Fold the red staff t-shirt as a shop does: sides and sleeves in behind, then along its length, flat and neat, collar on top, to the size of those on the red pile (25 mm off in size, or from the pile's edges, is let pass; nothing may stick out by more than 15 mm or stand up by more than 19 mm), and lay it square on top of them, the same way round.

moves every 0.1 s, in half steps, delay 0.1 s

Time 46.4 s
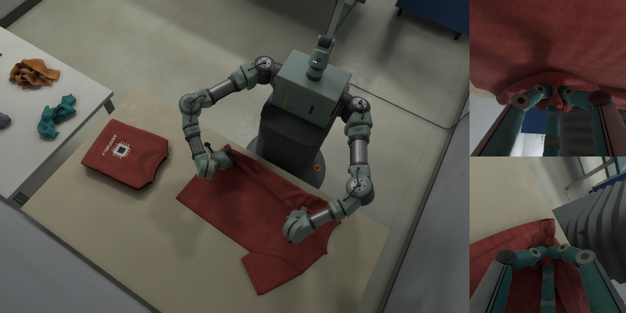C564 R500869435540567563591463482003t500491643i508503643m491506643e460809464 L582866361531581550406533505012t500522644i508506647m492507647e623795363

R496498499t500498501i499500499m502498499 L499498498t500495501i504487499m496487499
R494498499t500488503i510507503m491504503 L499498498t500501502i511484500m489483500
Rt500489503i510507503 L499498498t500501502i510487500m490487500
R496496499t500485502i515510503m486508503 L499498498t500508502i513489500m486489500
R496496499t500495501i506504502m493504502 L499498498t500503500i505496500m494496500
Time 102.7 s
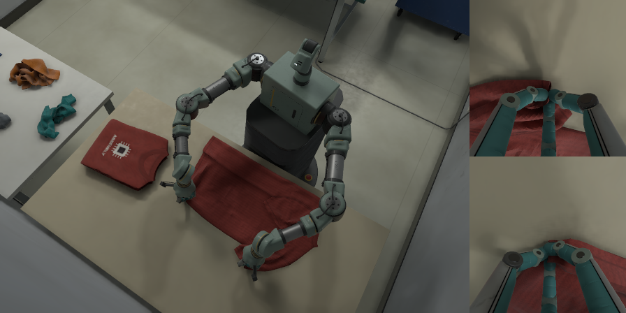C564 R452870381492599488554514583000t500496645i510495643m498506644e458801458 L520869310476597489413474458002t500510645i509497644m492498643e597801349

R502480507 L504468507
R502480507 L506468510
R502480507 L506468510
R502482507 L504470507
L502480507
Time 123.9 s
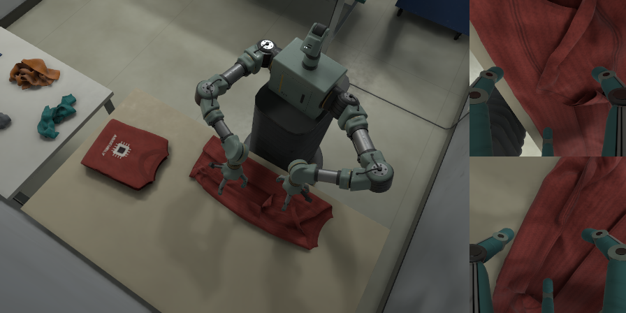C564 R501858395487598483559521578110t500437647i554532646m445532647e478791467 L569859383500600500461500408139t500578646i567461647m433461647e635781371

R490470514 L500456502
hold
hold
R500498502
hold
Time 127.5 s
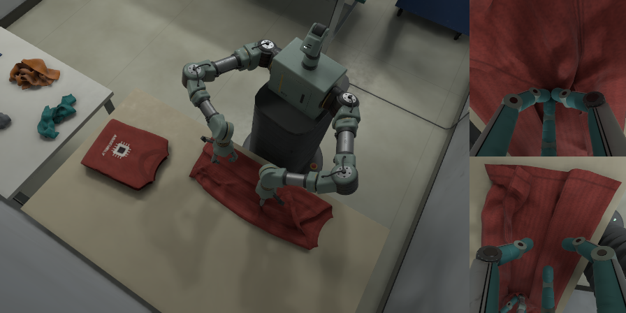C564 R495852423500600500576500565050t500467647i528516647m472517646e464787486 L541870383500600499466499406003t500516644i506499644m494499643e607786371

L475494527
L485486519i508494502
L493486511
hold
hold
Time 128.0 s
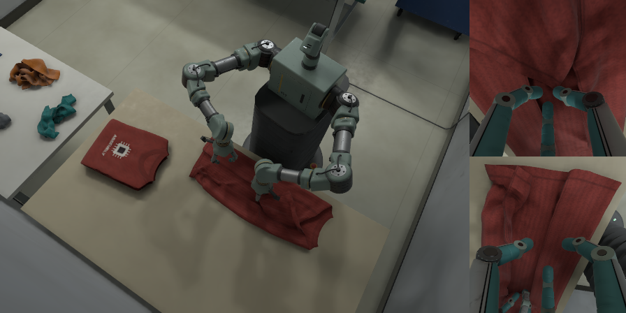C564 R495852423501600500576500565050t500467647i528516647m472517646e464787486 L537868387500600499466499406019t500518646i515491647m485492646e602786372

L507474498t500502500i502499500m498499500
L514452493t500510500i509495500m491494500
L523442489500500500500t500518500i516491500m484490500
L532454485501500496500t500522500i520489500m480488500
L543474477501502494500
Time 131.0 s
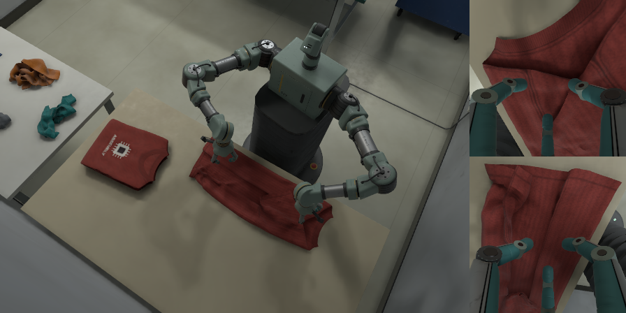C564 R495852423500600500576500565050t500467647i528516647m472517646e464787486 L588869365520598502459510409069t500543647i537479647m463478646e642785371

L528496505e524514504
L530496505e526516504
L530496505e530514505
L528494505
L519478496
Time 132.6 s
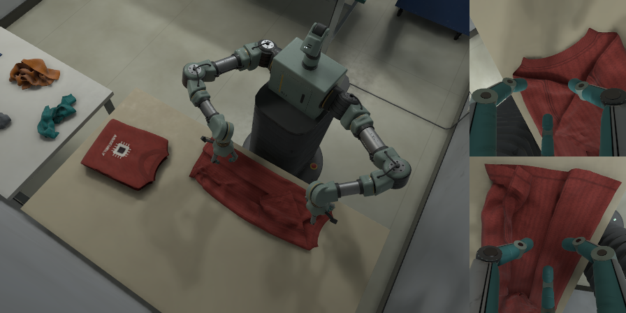C564 R495852423500600500576500565050t500467647i528516647m472517646e464787486 L596854360520598502459510409069t500543647i537479647m463478646e651781375

B502502510
L499498504 B506506526
B510510544
B513513558
B514515566
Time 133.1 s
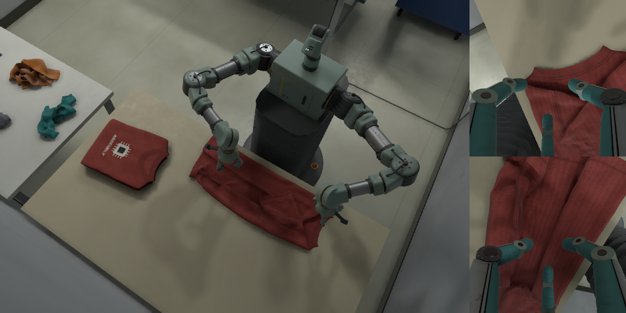C564 R502852412501600500571500571050t500467647i528516647m472517646e466787476 L608853358520598503467510406069t500543647i537479647m463478646e659781376

B514516567
B512514560
B510511548
B506507531
hold
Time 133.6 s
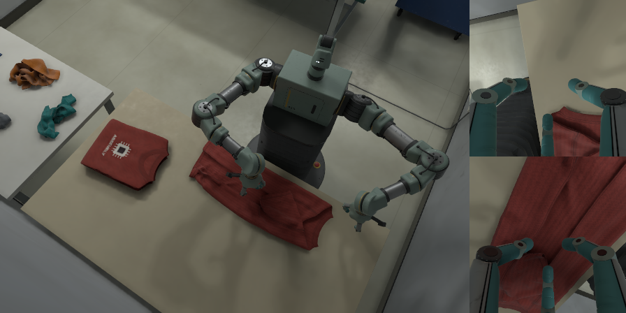C564 R525852386500600500555500584050t500467647i528516647m472517646e476787440 L639854355519598508487510401069t500543647i537479647m463478646e686781384

hold
hold
hold
hold
hold
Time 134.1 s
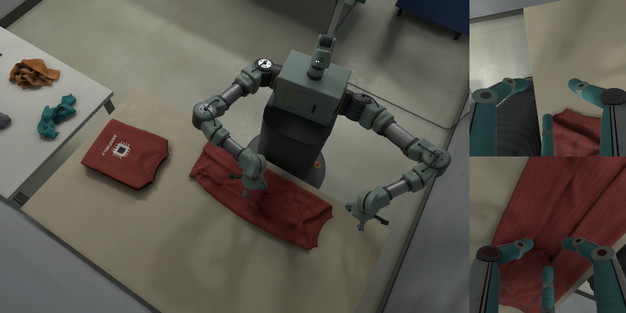C564 R525852386501600500554500584050t500467647i528516647m472517646e477787437 L640854356519598508488510401069t500543647i537479647m463478646e689781386

hold
hold
R512498511498500501500t500502500i498499500m501499500 L461496493498502501500t500498500i498501500m501501500
R528498519t500505500i495497500m504497500 L422496481495502503500t500490500i491505500m508505500
R543498525495500503500t500505500 L387498473495504505500t500488500i490506500m510506500
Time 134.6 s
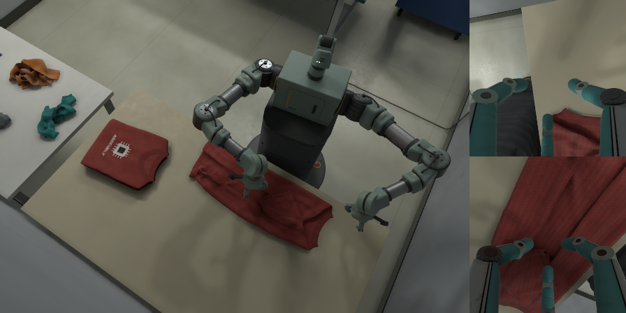C564 R527852386500600499554501584048t500468647i528516647m472516646e477787437 L637854355518598507487510401068t500542647i536479647m463479646e688781385

R547498528t500505500i495497500m504498500 L378498470494504507500t500499500i498501500m501501500
R553496529495500503500t500501500i499499500m501500500 L372498469494506509500t500492498i490506497m510506497
R557496528495500503500t500506498i493496497m506496498 L372498469491506510500t500497500i497502500m503502500
R561496527493500502500t500502500i499500500m502499500 L372498469491508510500t500494499i492504498m507504499
R562498523493500502500t500504499i495497499m504497499 L376500470489508510500t500486496i483509493m516509494
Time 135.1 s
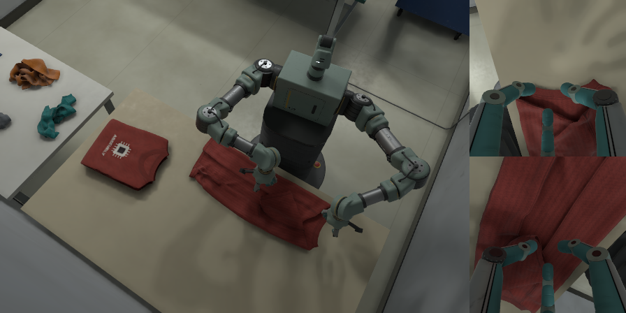C564 R539852392497600495554505584032t500476646i520511645m479512645e482787433 L607854346513599501483504402043t500530646i525486646m474485646e663780373

R565498522495500503500t500507498i491495497m508495497 L383500472489508510500t500501501i502499501m500500501
R566498518495500505500t500499501i502501501m499500501 L391502474489506510500
R568496515495500505500 L405500477491506510500
R570496509493500504500 L416502480491506510500
R569498502493500504500t500498500 L432502485491508510500i501499500
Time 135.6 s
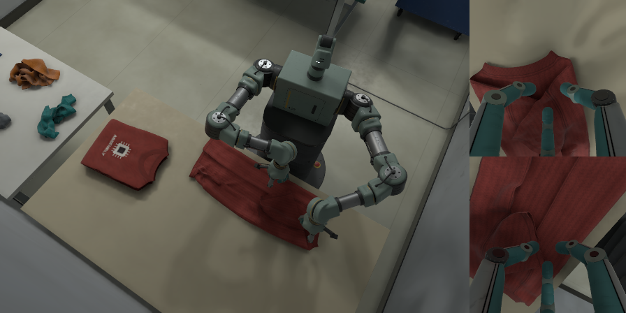C564 R553852395494599492554510584031t500476647i520512646m479512646e490786427 L585855340506600495478497403043t500530647i526485647m475486646e647782369

R568498498493500504500 L445504489489508510500
R566498489493500504500 L459504492489506510500
R566496483493500504500 L470506495491506510500
R566498475 L482512500494506509500
R568500467 L492522500494504507500
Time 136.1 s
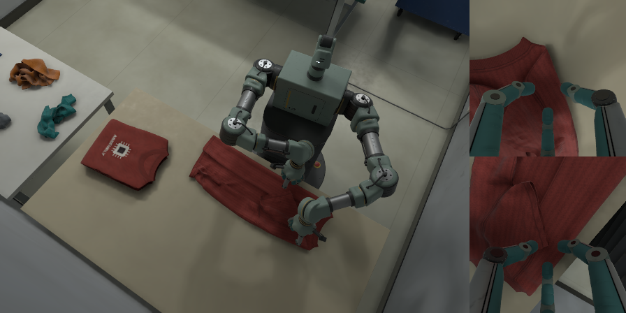C564 R568852393491599486553516583034t500475646i522513647m478512647e505785420 L574856337499599488473488404044t500531647i526485646m474485647e640785368

R572502460498500500500 L498546501
R577506455 L500562502
R579508453 L501554504
R577512455
R570512459
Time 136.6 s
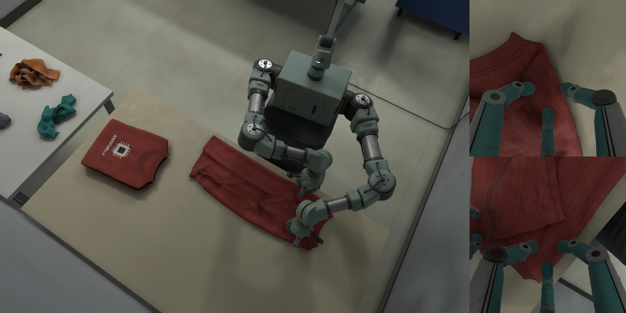C564 R586854382490599486553517583034t500475646i522513647m478512647e526787414 L574867337496599486472486405044t500531647i526485646m474485647e641792367

R562514466 L499496504
R550516473
R538520478
R524526487
R514534493
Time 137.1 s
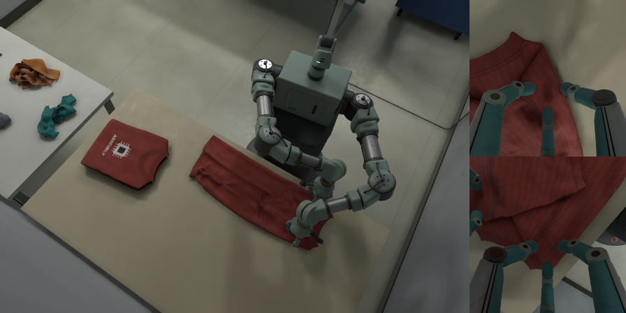C564 R597858376491599486553517583034t500475646i522513647m478512647e538790413 L574867337496599486472486405044t500531647i526485646m474485647e641792367

R507544498
R504546499
R502534500
R500516502
hold
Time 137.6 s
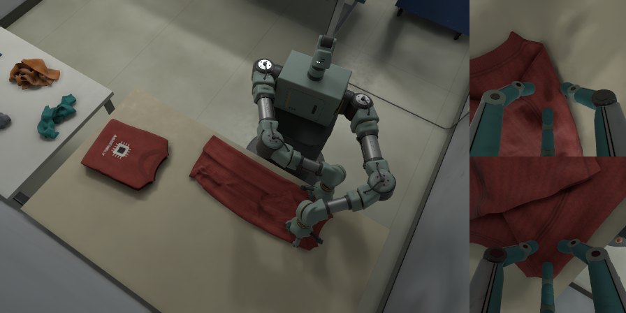C564 R598867374491598485553517583034t500475646i522513647m478512647e541796412 L574867337496599486472486405044t500531647i526485646m474485647e641792367

hold
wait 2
R499498504 L500500502
R500502502 L500504502
R498506501 L500506502
R498508501 L500508502
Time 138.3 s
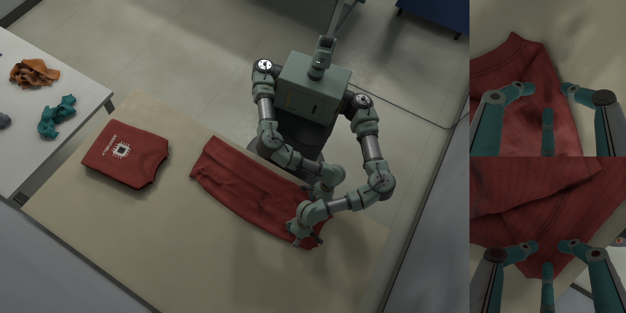C564 R598868374491598485553517583034t500475646i522513647m478512647e541797412 L574868337496599486473486405044t500531647i526485646m474485647e641792367

R498508501 L498508501
R498508501 L498510501
R498506501 L498506500
R498504501 L500504500
hold
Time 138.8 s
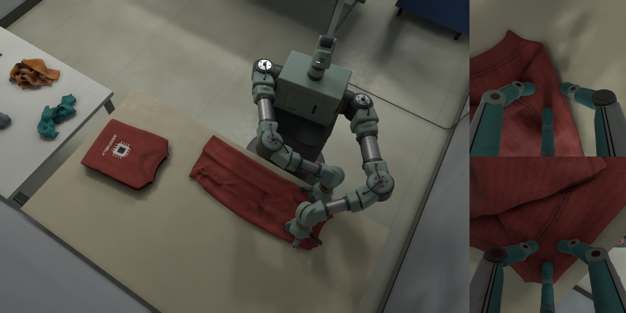C564 R598870374491598485553517583034t500475646i522513647m478512647e541798412 L573870336496599486473486405044t500531647i526485646m474485647e640794367

R500500502 L499500504
R500500502 L500500502
hold
R500500502 L500500502
L499500504
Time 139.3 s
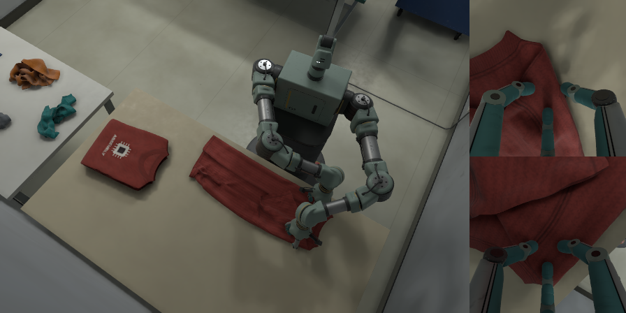C564 R598871374491598485553517583034t500475646i522513647m478512647e541799412 L573871336496599486473486405044t500531647i526485646m474485647e640794367

R500500502 L498500501500502500500
L497500497500506500500
R497500503 L496500493500508500500
R497500503 L494502490500510500500
L494502490500510500500
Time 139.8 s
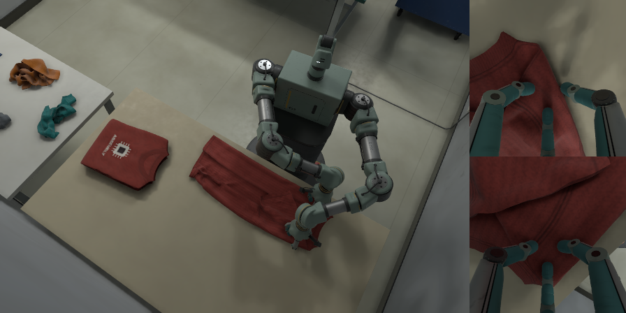C564 R598871374491598485553517583034t500475646i522513647m478512647e541799412 L573872335496599487469486406044t500531647i526485646m474485647e639795367

R500500502 L495500488500510500500
R500500502 L495500488500510500500m499500500
R500502502 L495498488498510500500i501501500
L494498490498510500500m499500500
Rm500501500 L494498490498510500500
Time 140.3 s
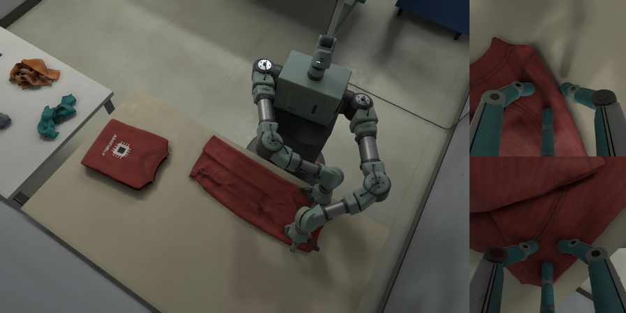C564 R598872374491598485553517583034t500475646i522512647m478512647e541800412 L572872332495599487462486409045t500531647i526484646m474484646e638796367

R500500502 L494498490500510500500
L494498490500510500500
Ri500501500 L495498488500510500500
L494498490498510500500
Rm500502500 L494496490498510500500i501501501m500502500
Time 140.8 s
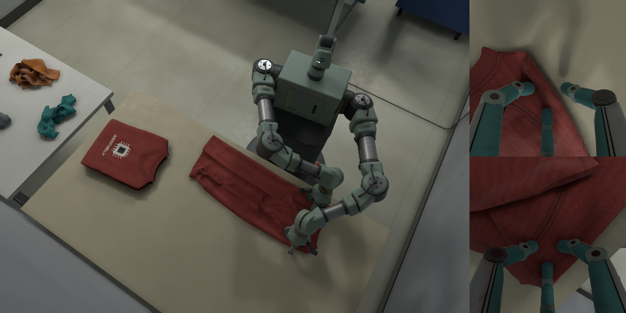C564 R598872374491598485553517583034t500475646i522512646m478512646e541800412 L571872330494599488455486412045t500531647i526485646m473484647e636796367

L494498490500510500500
L495498488500510500500
Rm499502501 L494498490500510500500
Ri501502500 L494496490498510501500i500501500
L494498490498510501500
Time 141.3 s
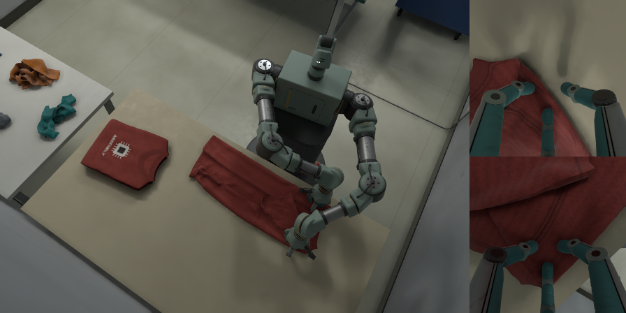C564 R598872374491598485553517583034t500475646i522512646m478512646e541800412 L569872327493599488448486416045t500531647i527485647m473485646e634796367

L496498493500508500500
L497498495500506500500
hold
Li500501499
Ri500502501
hold
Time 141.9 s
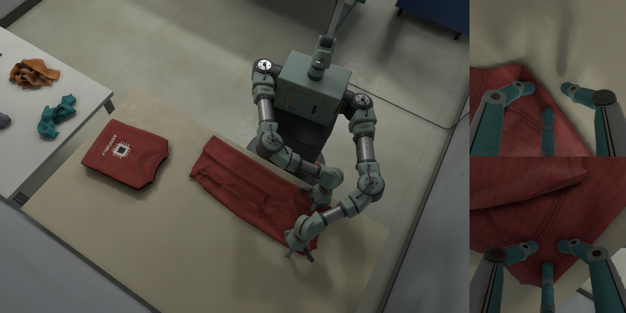C564 R598872374491598485553517583034t500475646i522513646m478512646e541800412 L569872325492599488444486418044t500531647i526485646m473485647e633797367

hold
R499470504 L501492504
R499444504 L501484504i501500500m501500500
R498432501500502500500 L500476502
R495442505502504499500i500499500m500499500 L499474504i500499500
R486456507503508497500 L499472504
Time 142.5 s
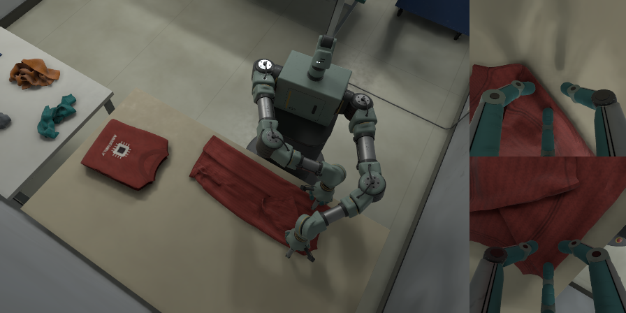C564 R598863374491599486554517582036t500475646i522514647m478514647e541793412 L569869325492599488444486418044t500531647i527485646m474485646e633795367

R474464512505512495500t500496501i504501500m497501500 L499472504
R456468520505514495500t500495501m496502500 L500472502
R442472527506516493500t500495500i504502500 L499472504
R426476535508516494500 L499472504
R414478541508516494500 L499474504
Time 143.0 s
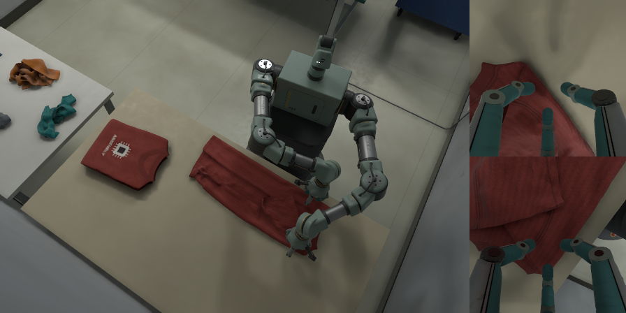C564 R588856378494599491563511577044t500470647i526515647m474515647e528790413 L569863326492599488444486418044t500531647i526485646m474485646e634792367

R403480544508516494500 L499476504
R397482545508516494500 L501476506
R395484544508518494500 L504476509
R397488543508518494500 L505476512
R405490537507518496500 L508478516
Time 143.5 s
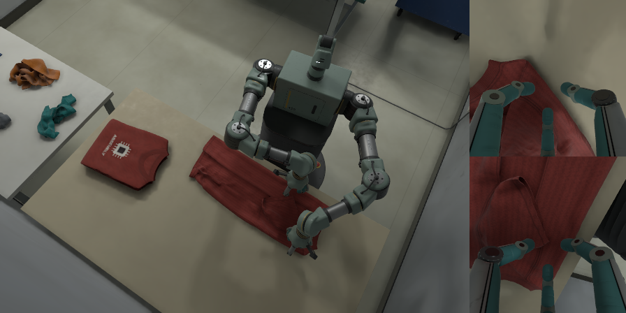C564 R568853387498600496572504570045t500469647i526516647m474515647e509789418 L569859326492599488444486418044t500531647i526485646m474485646e634789368

R413492528507518496500 L510480519
R421492520505520497500 L511480521
R422494514502524499500 L513480522
R424494506500524500500 L512482526
R424494500500524500500 L514482526
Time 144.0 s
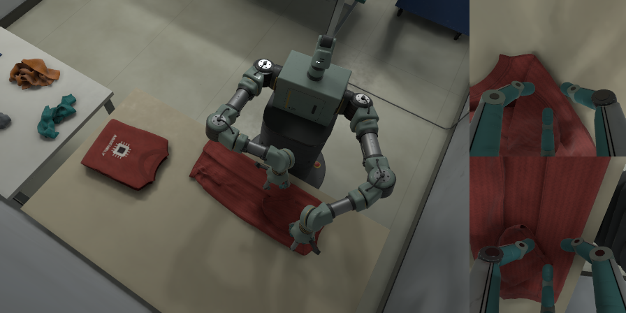C564 R550852391500600500582500557045t500469647i526516647m474515647e490789427 L571855330492599488444486418044t500531647i526485646m474485646e638786368

R426494492500524500500 L514484528
R427494488500524500500 L514484528
R430496485500522500500 L516488529
R432496483500520502500 L516488529
R437496481500520502500 L516490529
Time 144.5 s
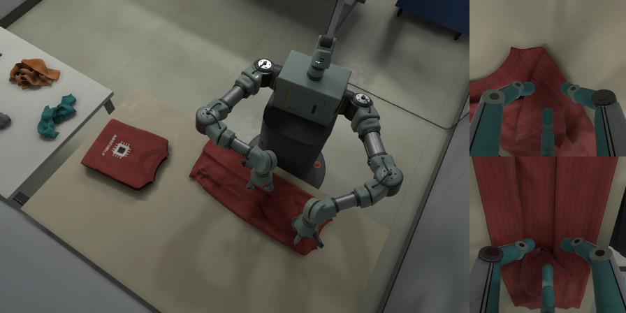C564 R533851389501600500591499542045t500469647i526516647m474515647e480789434 L575853336492599488444486418044t500531647i526485646m474485646e644784369

R439496479500518502500 L514490526
R445496480500518500500 L515492524
R453498482500514500500 L513492524
R470498489500510500500
L504496509
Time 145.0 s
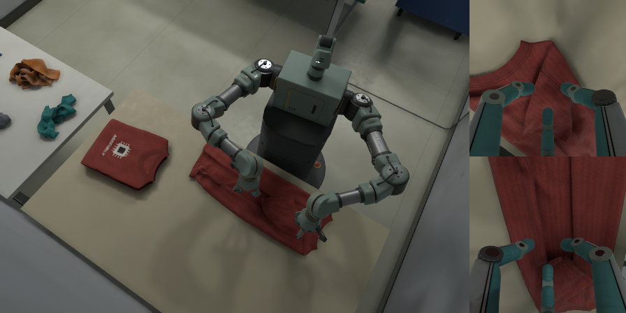C564 R521851384500600500596500529045t500469647i526516647m474515647e476789438 L578851341492599488444486418044t500531647i526485646m474485646e649782369

hold
hold
B500500499
B502497491
B505492475
B508485456
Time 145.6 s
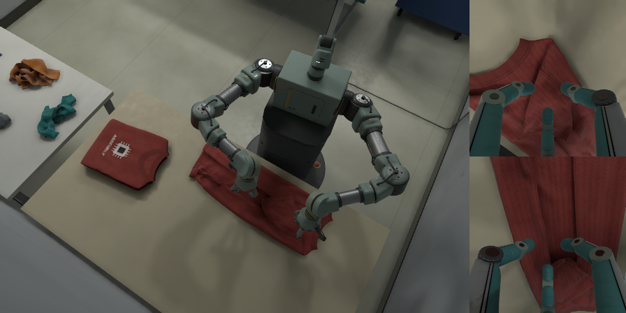C564 R518851385500600500596500527045t500469647i526516647m474515647e475789439 L576851341491599488443486419044t500531647i526485646m474485646e648782369

B511480442
B513477433
B513476430
R503496503 B512477432
B511481442
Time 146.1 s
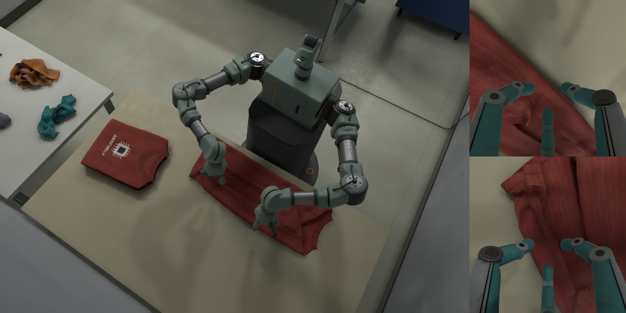C564 R484852403500600500600500505045t500469647i526516647m474515647e456789463 L531851348490599491427486433044t500531647i526485646m474485646e611782360

B508486456
B505492474
hold
hold
hold
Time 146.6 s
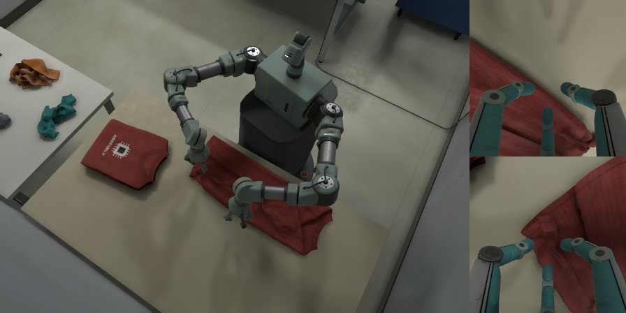C564 R469851415500600500600500495045t500469647i526516647m474515647e446789481 L510851355489599491420486442044t500531647i526485646m474485646e587782358

hold
R497498503
hold
hold
hold
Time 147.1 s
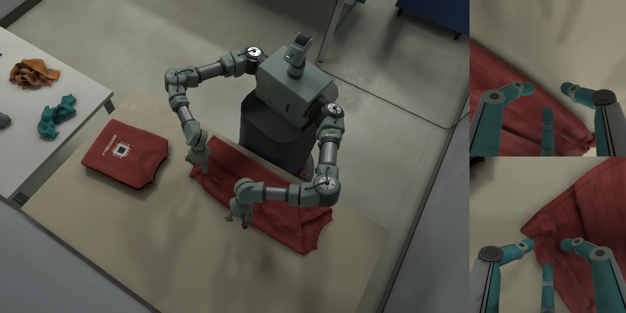C564 R470851415500600500600500495045t500469647i526516647m474515647e446789481 L510851355489599492420486442044t500531647i526485646m474485646e587782358

hold
R498500500t500505500i495497500m505497500 L513496522500496500500t500495499i497502500m504502500
R494502499 L523496543500494500500
R490504498t500505500i495497500m505497500 L530496561500490502500t500496500i497502501
R490504498t500505500i496497500m504497500 L533496566500490502500t500498499i498501499m503502499
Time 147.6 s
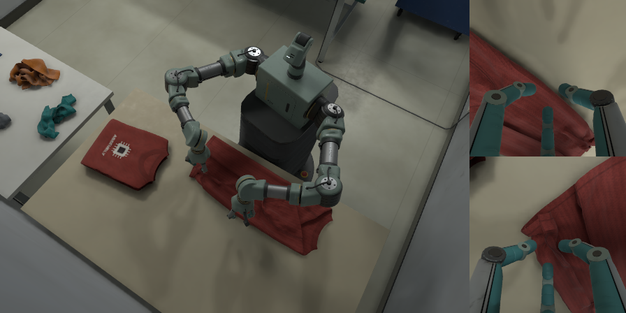C564 R469851414500600500600500495037t500473647i523513647m478513647e446789481 L513851359489599491421486440038t500527646i524486646m477487646e588782358

R489504495t500503499i495497498m505497498 L534498570498488500500t500493498i491505497m509505497
R489506495t500509496i488493494m513493494 L533498574498488500500t500498499i497501499m502501499
R489506495t500502499i496498498m504498498 L533498576500486500500t500496499i494503498m505503498
R489508495t500505499i494496498m506496498 L533498578500486502500t500504502i503498502m495497502
R491508496t500497502i506503503m494503503 L532498580500486500500m496498502
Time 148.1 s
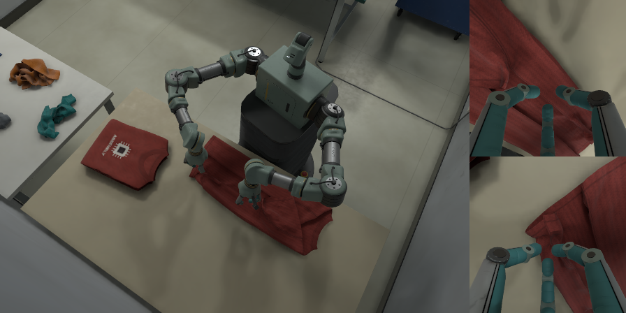C564 R467853413500600500600500495018t500481644i514508644m487508644e446790480 L520851375489599489428484433026t500522645i518489644m483490645e592781357

R491510496m494503503 L529498583500486500500
R491510496t500497502 L523496582500484500500t500501500
R493510496 L521498581500484500500
R494510499 L516498578500484502500
R498510500 L514498578500484502500
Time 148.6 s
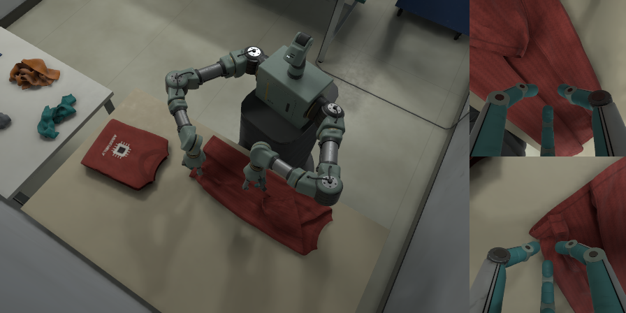C564 R464856411500600500600500495027t500478647i519511646m481511647e447792480 L526851392490599487436483425034t500525646i521487647m478488647e588780358

R500512502 L509498574500484502500
R501512502 L505498571500484500500
R501512502 L498498569500486500500
R500512502 L487500571
R500514502 L466502580500496500500e408500541
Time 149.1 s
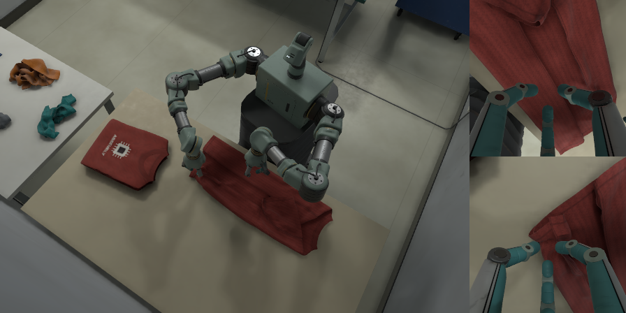C564 R464859411500600500600500495027t500478647i519511646m481511647e447794479 L527851408490598485446482418034t500525646i521487647m478488647e576781362

R501514502 L446506588
R501514502 L427508596
R501514502 L419512598500500500500
R502514500 L418516593
R502514500 L420520584
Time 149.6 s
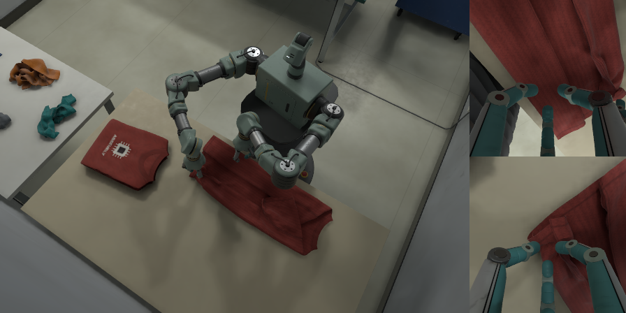C564 R464863411500600500600500495027t500478647i519511646m481511647e446796479 L513853428491598485447482417034t500525646i521487647m478488647e552782374

R502514500 L430522569
R502514500 L439524555
R502512500 L455528541
R504512501 L467534527
R504510501 L480546516
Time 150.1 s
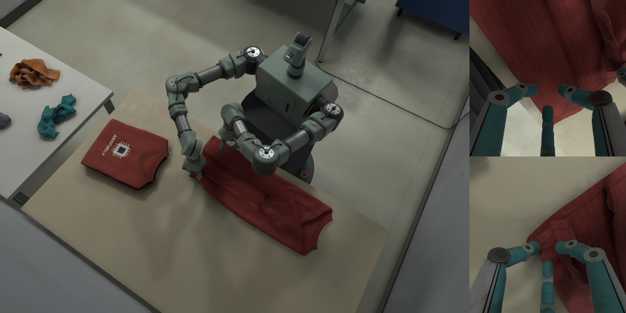C564 R464866411500600500600500495027t500478647i519511646m481511647e446799479 L498859441491598485447483417034t500525646i521487647m478488647e536786389

R504510501 L487554509
L495542505
hold
hold
hold
